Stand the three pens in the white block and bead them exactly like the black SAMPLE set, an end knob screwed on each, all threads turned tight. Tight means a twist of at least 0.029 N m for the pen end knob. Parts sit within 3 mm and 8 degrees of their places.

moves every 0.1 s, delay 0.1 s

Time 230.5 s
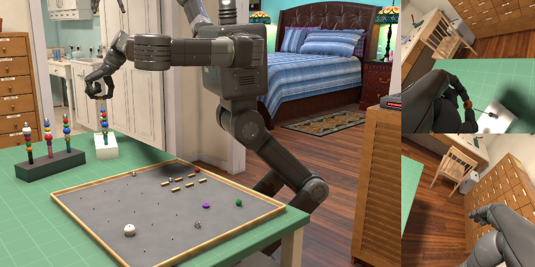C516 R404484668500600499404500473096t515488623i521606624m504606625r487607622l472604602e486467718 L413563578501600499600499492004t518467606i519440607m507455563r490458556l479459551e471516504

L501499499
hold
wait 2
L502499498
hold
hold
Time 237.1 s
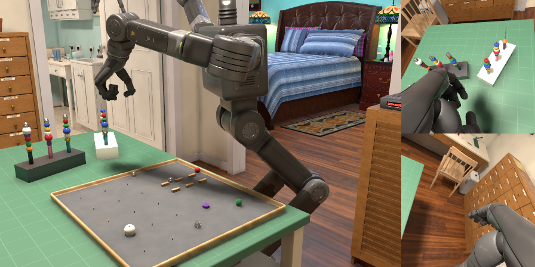C516 R404484668500600499404500473096t515488623i521606624m504606625r487607622l472604602e486467718 L448552518530593520594475476012t518473606i517434608m506457574r490459566l478461560e525519470

L535509460505497502500
L536512461504496503500
L536514462503495504500
L536516462502494505500
L536518464500493505500
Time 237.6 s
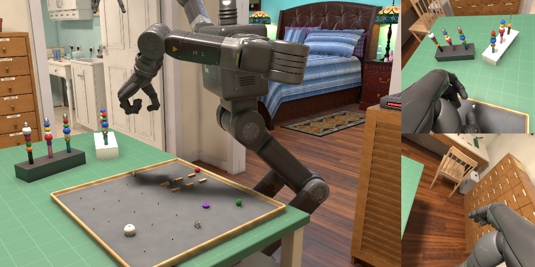C516 R405484668500600499404499473096t515488623i521606624m504606625r487607622l472604602e486467718 L467559498522593529597483482012t518473606i517434608m506457574r490459566l478461560e556519472

L536520465499493505500
L535521467498493505500e546497517
L535522466497493504500
L535522468495493504500
L536523469494492504500
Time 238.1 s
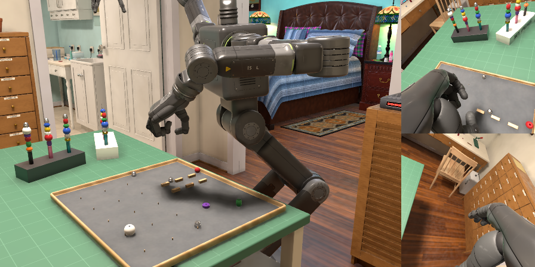C516 R405484668500600499404499473096t515488623i521606624m504606625r487607622l472604602e486467718 L485569482511596527599491494012t518473606i517434608m506457574r490459566l478461560e577518480

L537524470494492504500
L537524471493492503500
L537524472492492502500e527502522
L537525473491492502500
L537525474491493501500
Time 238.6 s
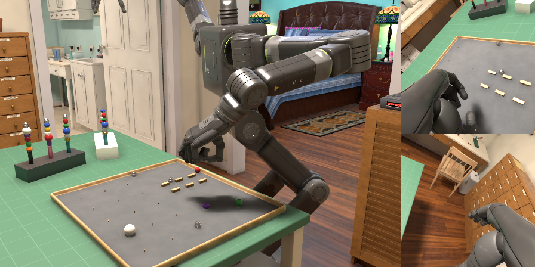C516 R405484668500600499404499473096t515488623i521606624m504606625r487607622l472604602e486467718 L507584465501599514599497511012t518473606i517434608m506457574r490459566l478461560e596517494

L538526475491493501500
L534525479492493500500
L527522485493494499500
L518516490495496499500
L509509494497498500500
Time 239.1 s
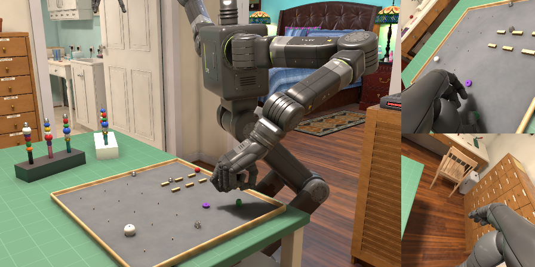C516 R405484668500600499404499473096t515488623i521606624m504606625r487607622l472604602e486467718 L523596456500600501598500522012t518473606i517434608m506457574r490459566l478461560e603518502

L503504497
L501501500499500500500
hold
L499499500
hold
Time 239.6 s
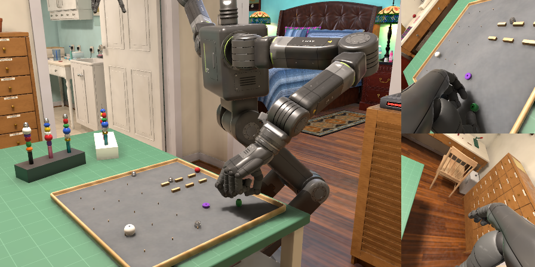C516 R405484668500600499404499473096t515488623i521606624m504606625r487607622l472604602e486467718 L525597455500600500597500523012t518473606i517434608m506457574r490459566l478461560e603519503

L499502500t499499500i500501499
L499508500t500497500i501504499m500499499r500500498l501499498
L499512500t500499500i500501500m500499501r500501500l501500500
L499512500t500497499i500503499m500500499r500500499l500500499
L499509500t500500501i500499501m500500501r500500501l500500501
L499506500
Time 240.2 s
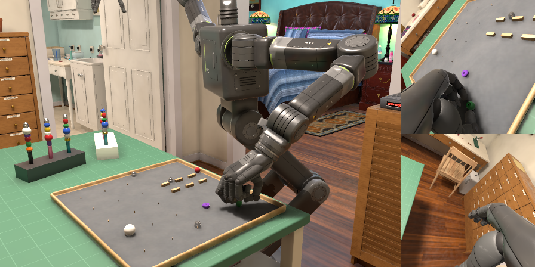C516 R405484668500600499404499473096t515488623i521606624m504606625r487607622l472604602e486467718 L525602455500600500597500523009t517470605i518436607m506457573r490460565l479461559e602521501

L499503500t500501501
hold
hold
Li499500500
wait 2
L499500501
L499499502
L499500502
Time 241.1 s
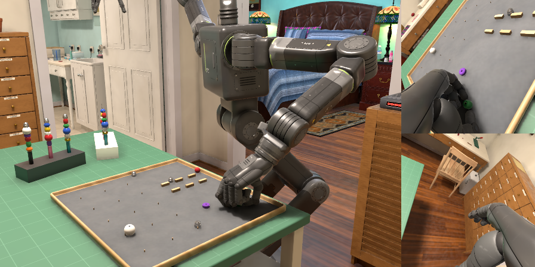C516 R405484668500600499404499473096t515488623i521606624m504606625r487607622l472604602e486467718 L524603455500600500597500523010t517471607i518435607m506457574r490460566l479461560e602521501

hold
hold
Lt500497500i500502501
Lt500495500i500505501
hold
Lt500497500i501505500
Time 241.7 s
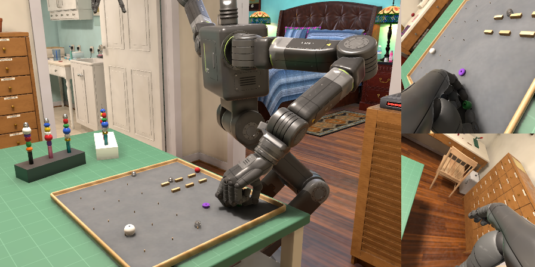C516 R405484668500600499404499473096t515488623i521606624m504606625r487607622l472604602e486467718 L524603455500600500597500523005t517468607i518438608m506457574r490460566l479461560e602521501

Li501505500
Li500503500
Lt500501499i500502499r500500499l500500499
Lt501498498i501503498m500500497r500500497l500500497
Li501503498l501500497
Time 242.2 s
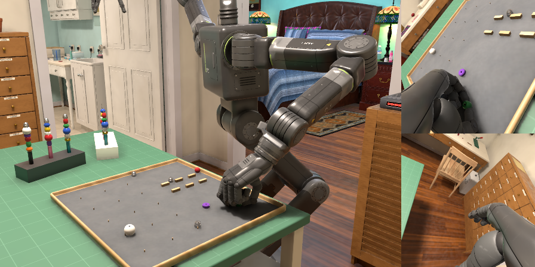C516 R405484668500600499404499473096t515488623i521606624m504606625r487607622l472604602e486467718 L524603455500600500597500523003t517467606i518441608m506457574r490460566l478461559e602521501

Lt501495498i501504499m500500497r500500497
Li500504499m500500497r500500497l501499498
Lm500500497l501499498
Li500504499m500500497r500500497l500500498
Lm500500497r500500497l500500498
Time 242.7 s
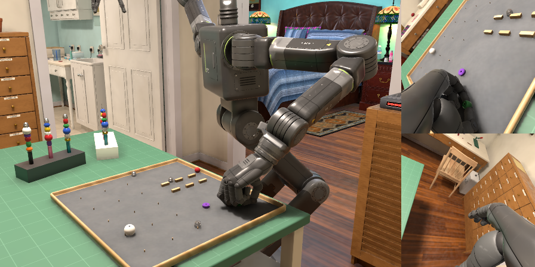C516 R405484668500600499404499473096t515488623i521606624m504606625r487607622l472604602e486467718 L524604455500600500597500523001t518466606i518442607m506456569r490460561l479460555e602521501

L499496500m500500497l500500498
L499491500m500500497r500499497l500499498
L495484500
L489479502500501500500i501505497m500499498l500499498
L473479506500503500500
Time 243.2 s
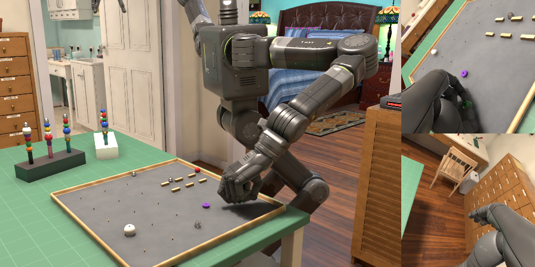C516 R405484668500600499404499473096t515488623i521606624m504606625r487607622l472604602e486467718 L523599455500600500597500523001t518466606i518442608m506456564r490459557l478459552e602518501

L458482510500504499500r500499499l500499499e482492480
L450483515500505499500
L452482520500505500500
L455482525500505500500r499498499
L457482528500506500500
